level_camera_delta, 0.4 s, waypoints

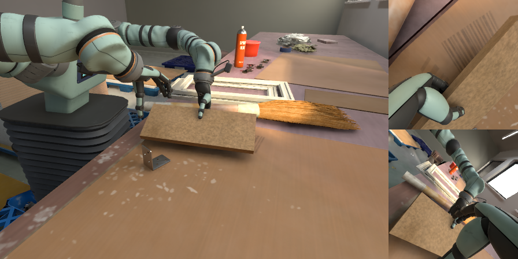R -94 208 515, 17 97 16, 51 -22 83, 81, tips 13 -15 101, 18 85 105, 4 84 105. L 22 292 601, -23 39 -89, -11 -92 -38, 10, tips 12 -29 104, 18 -52 105, 3 -52 105. Camera 362, 0 48 88, 100 -1 0

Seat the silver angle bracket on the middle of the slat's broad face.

R484534449487521517476t500514503i500482501m500481500 L503492502487498503490t503477490i499514494m501509496
